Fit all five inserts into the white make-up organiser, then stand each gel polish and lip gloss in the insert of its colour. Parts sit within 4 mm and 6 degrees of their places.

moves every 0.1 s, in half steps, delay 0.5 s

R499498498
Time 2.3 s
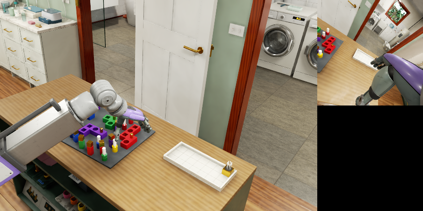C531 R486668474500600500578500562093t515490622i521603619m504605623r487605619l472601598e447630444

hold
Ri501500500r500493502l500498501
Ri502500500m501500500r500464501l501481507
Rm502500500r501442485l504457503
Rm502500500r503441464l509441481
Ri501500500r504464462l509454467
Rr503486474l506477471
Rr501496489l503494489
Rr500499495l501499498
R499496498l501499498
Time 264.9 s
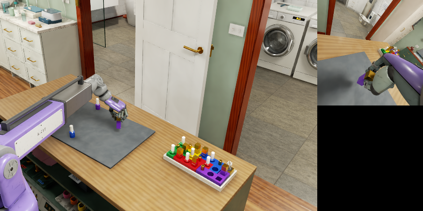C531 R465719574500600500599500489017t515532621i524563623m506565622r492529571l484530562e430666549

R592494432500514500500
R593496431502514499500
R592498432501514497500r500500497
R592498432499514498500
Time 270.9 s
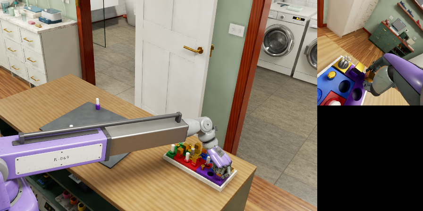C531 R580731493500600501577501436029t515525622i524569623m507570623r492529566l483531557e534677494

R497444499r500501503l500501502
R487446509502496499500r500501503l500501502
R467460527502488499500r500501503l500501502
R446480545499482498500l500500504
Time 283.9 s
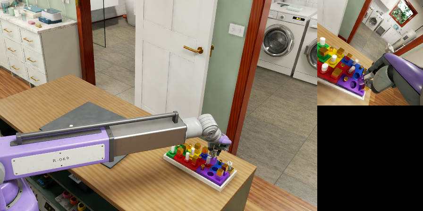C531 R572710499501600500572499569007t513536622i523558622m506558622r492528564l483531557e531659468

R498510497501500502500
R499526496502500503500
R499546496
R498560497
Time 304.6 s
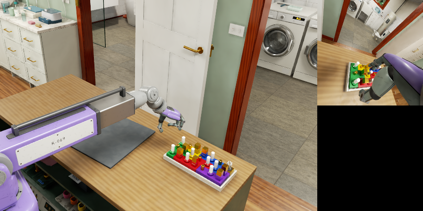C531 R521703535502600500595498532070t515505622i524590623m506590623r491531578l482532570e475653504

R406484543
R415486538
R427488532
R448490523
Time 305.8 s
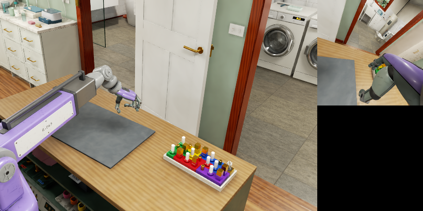C531 R476696556501600500595499532070t515505622i524590623m506590623r491531578l482532570e440647520

hold
R502498496
hold
hold
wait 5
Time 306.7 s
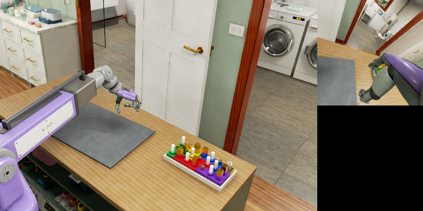C531 R476696556501600500595499532070t515505622i524590623m506590623r491531578l482532570e440647520

hold
hold
hold
hold
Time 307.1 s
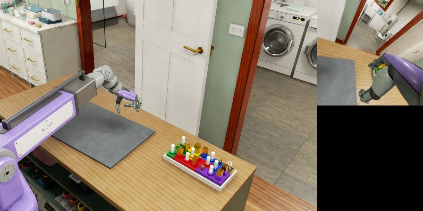C531 R476696556501600500595499532070t515505622i524590623m506590623r491531578l482532570e440647520

hold
hold
hold
hold
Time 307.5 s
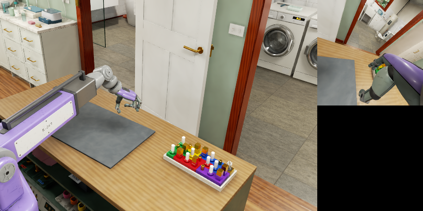C531 R476696556501600500595499532070t515505622i524590623m506590623r491531578l482532570e440647520

done
